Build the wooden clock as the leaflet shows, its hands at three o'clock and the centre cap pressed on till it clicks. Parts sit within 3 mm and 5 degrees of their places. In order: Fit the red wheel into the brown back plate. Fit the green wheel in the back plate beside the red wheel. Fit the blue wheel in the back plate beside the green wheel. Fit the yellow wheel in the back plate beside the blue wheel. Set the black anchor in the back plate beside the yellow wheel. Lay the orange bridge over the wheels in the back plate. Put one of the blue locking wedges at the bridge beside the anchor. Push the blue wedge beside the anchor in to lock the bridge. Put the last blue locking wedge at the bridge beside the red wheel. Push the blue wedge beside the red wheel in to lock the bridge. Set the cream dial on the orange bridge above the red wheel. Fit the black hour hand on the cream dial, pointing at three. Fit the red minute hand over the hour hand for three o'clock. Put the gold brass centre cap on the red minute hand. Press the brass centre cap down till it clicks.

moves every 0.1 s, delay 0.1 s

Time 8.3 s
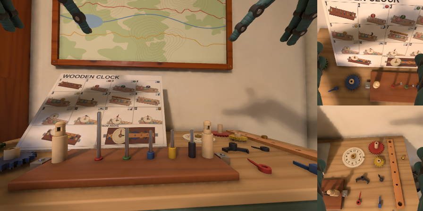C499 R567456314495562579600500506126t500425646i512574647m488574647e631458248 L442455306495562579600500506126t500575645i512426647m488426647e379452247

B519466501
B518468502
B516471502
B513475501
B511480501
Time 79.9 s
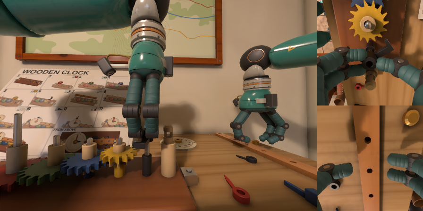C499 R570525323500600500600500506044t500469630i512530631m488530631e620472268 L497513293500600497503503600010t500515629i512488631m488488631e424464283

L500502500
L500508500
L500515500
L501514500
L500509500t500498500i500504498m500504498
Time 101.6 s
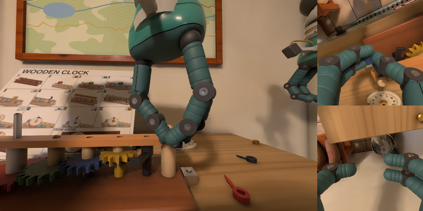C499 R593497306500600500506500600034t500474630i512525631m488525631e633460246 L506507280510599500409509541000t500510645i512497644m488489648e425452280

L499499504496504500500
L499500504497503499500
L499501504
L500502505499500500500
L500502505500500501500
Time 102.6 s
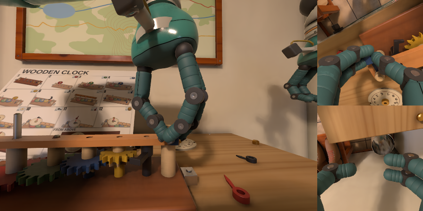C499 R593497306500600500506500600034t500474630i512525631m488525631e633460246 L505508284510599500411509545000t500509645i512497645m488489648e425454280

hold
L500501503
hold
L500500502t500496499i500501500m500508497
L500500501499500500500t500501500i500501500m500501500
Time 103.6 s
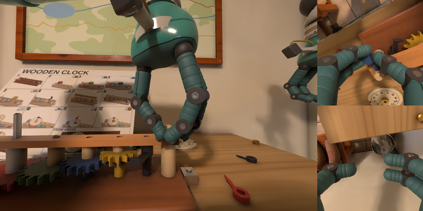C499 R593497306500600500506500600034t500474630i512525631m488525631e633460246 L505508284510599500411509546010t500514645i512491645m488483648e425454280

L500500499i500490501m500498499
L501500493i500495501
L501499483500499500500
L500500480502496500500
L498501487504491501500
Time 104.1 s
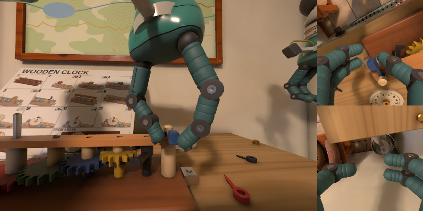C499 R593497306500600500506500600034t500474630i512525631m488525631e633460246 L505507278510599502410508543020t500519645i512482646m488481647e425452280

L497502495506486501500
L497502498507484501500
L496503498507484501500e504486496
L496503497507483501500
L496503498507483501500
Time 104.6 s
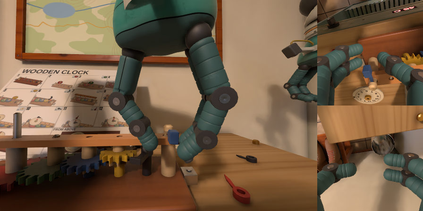C499 R593497306500600500506500600034t500474630i512525631m488525631e633460246 L503509277505599516401503517021t500519645i512482646m488481647e426446278

L497502498507485501500
L498502498506487501500
L498502498504490501500
L498501499502494501500
L499500500
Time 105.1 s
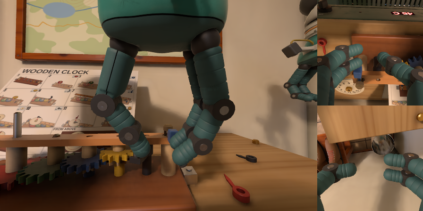C499 R593497306500600500506500600034t500474630i512525631m488525631e633460246 L502509276499597526400500495021t500519645i512482646m488481647e430442277

hold
L500500500500500500500
hold
L500500502
L501500506
L500501509500499500500
L500500509
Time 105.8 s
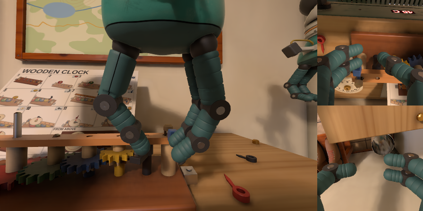C499 R593497306500600500506500600034t500474630i512525631m488525631e633460246 L502510278499597526400500495020t500519645i512482646m488481647e430442278

L499499510m500501500
L498499512
L498500511
L499500507
hold
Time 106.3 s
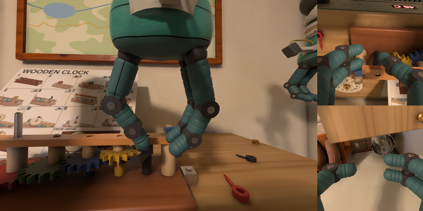C499 R593497306500600500506500600034t500474630i512525631m488525631e633460246 L502509280499597526400500495020t500519645i512482646m488483646e429443278

hold
L500502506m500499500
L500504508
L499505509
hold
L498501510m500496502
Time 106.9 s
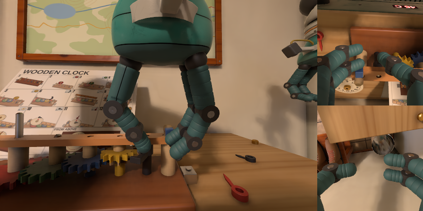C499 R593497306500600500506500600034t500474630i512525631m488525631e633460247 L502510281499597526400500495019t500519645i512482646m488485645e429444279

L499499510
L499497511m500495503
L499497511m500494503
L499498512m500494503
Lm500494503
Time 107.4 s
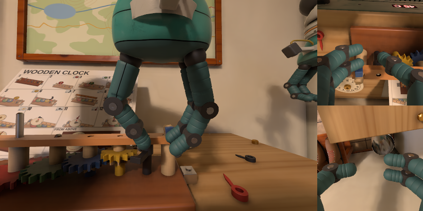C499 R593497306500600500506500600034t500474630i512525631m488525631e633460247 L502509281499597525400500496019t500519645i512482646m488484646e429444278

L499500513
Lm500494503
hold
Lm500493503
L499500512
L499501508
L499501504m500493503
L500501500m500493502
L500502497
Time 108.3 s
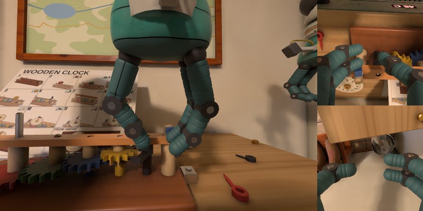C499 R593497306500600500506500600034t500474630i512525631m488525631e633460246 L502509280499597526400500495020t500519645i512482646m488481648e429443278

L500501497
hold
Lm500503499
Lm500505498
Lm500505498
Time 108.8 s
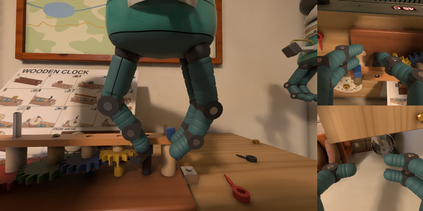C499 R593497306500600500506500600034t500474630i512525631m488525631e633460246 L502509279499596526400500494022t500519645i512482646m488478648e430443278

hold
L501501499
hold
hold
hold
L500500496499502500500
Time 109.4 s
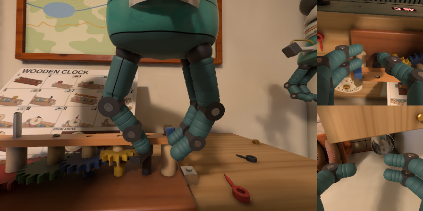C499 R593497306500600500506500600034t500474630i512525631m488525631e633460246 L502510279499597526400500494020t500519645i512482646m488481647e430443278

L501499493498504500500t500501500i500499500
L502499496496507500500
L503498502494511500500e495503500
L503497505493514500500
L503497506492515500500
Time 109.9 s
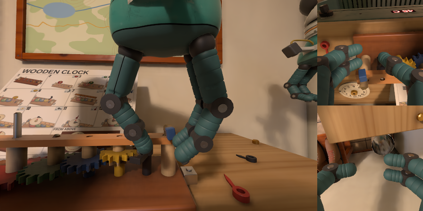C499 R593497306500600500506500600034t500474630i512525631m488525631e633460246 L503509278502598518401500510022t500520645i512481646m488481647e428445278

L504498507491516500500
L504498507491516500500
L504498506493514500500
L503498506494512500500
L502498507496509500500
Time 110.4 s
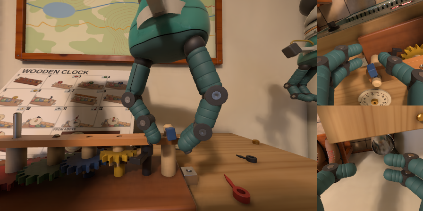C499 R593497306500600500506500600034t500474630i512525631m488525631e633460246 L505508281505600503407504537022t500520645i512481646m488481647e427451280

L501499509497505500500
L500500511
L499500512
L499500508
L500500503
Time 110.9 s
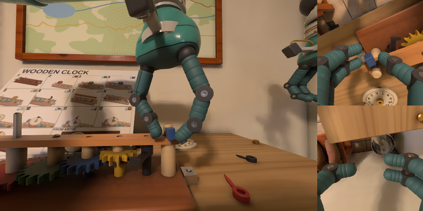C499 R593497306500600500506500600034t500474630i512525631m488525631e633460246 L505507286505600500409505541022t500520645i512481646m488481647e428452281

hold
L500500500t500496500i500504500m500504500
Lt500495500m500505500
Lt500495500i500505500m500505500
Lt500495500i500505500m500505500
Lt500495500i500505500m500505500
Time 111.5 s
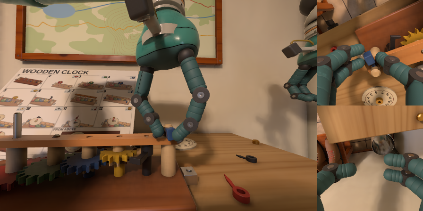C499 R593497306500600500506500600034t500474630i512525631m488525631e633460246 L505508286505600500409505540012t500515645i512485646m488486647e428452281

Lt500495500i500505500m500505500
Lt500501500i500505500m500502500
Li500505500m500500499
Lt500501499i500505500m500500499
Lt500495498i500502499m500505498
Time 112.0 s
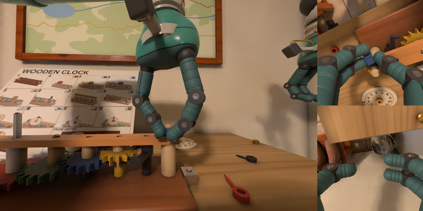C499 R593497306500600500506500600034t500474630i512525631m488525631e633460246 L505507286505600500409505540007t500514646i512492647m488488647e428452281

Lt500487495i500507496m500511496
Lt500481492i500511494m500515494
Lt500482492m500515494
L500500501t500484492i500507497m500517493
L501500502i500504498m500519491
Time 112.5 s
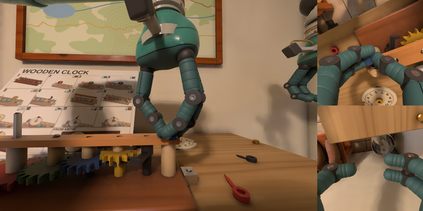C499 R593497306500600500506500600034t500474630i512525631m488525631e633460246 L505508286505600500409505540000t500509644i512500643m488488647e428452281

L501500503t500485492i500503499m500520491
L500500504t500483491i500505498m500522490
L500500504t500481489i500507497m500524488
Lt500480489i500508496m500526487
hold
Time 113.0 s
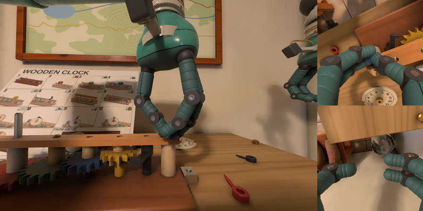C499 R593497306500600500506500600034t500474630i512525631m488525631e633460246 L505507287505600499409505541000t500507644i512500643m488488647e428453281

Li500507497m500527486
hold
L499500504
L499501505
L499501505
L499501506
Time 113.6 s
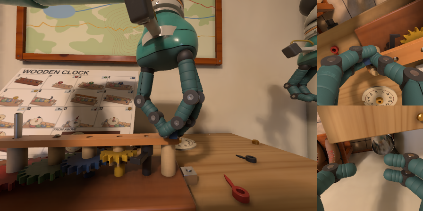C499 R593497306500600500506500600034t500474630i512525631m488525631e633460246 L505507287505600499409505541000t500507643i512501643m488488647e428453281

Li500506497m500528485
L498502507
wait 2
L499502504
L499502501t500482490i500505498m500529484
L499502498
L499501496
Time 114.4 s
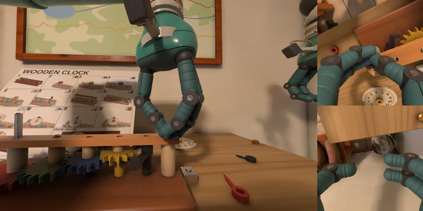C499 R593497306500600500506500600034t500474630i512525631m488525631e633460246 L505508287505600500409505541000t500507643i512500643m488487647e427453281

Lt500483491i500510494
hold
hold
L500500499t500491496i500504498m500515494
L500500500t500499500i500499501m500500501
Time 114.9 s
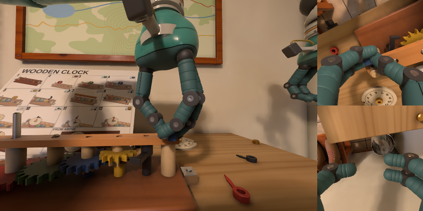C499 R593497306500600500506500600034t500474630i512525631m488525631e633460246 L505508286505600500409505540000t500507644i512502642m488488647e427453281

Lt500501500i500498501m500498500
Lt500502499i500497500m500497499
Lt500503499i500496500m500497499
Lt500507500i500487501m500494499
L500500499t500507501i500484503m500495499
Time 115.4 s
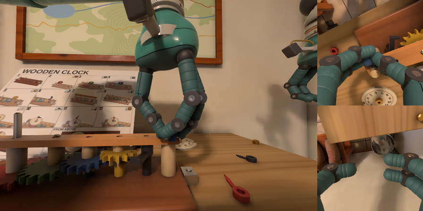C499 R593497306500600500506500600034t500474630i512525631m488525631e633460246 L505508286505600500409505540003t500511644i512498643m488483647e427453281

L501500497t500506501i500483503m500499499
L501499489t500504501i500491502m500501500
L501499482501499500500i500497501e500493497
L499500484503495500500m500501500e499490496
L498502491505490500500
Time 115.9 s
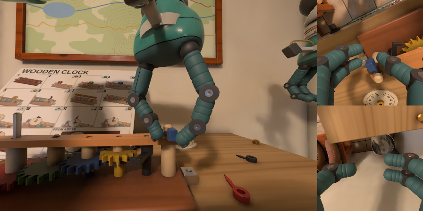C499 R593497306500600500506500600034t500474630i512525631m488525631e633460246 L505508282505600500408504540020t500518645i512482646m488481647e427452280

L496504496506487500500
L496502498508486500500
L496503498508485500500
L497503498508485500500
L497503498508486500500
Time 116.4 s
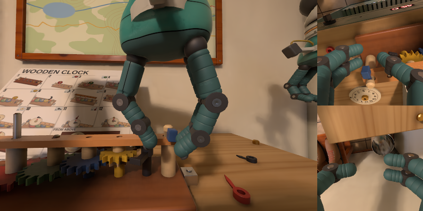C499 R593497306500600500506500600034t500474630i512525631m488525631e633460246 L503509279503599515401501515020t500518645i512482646m488481647e427446278

L497503498507487500500
L498502498505489500500
L499501499504492500500
hold
L499500500
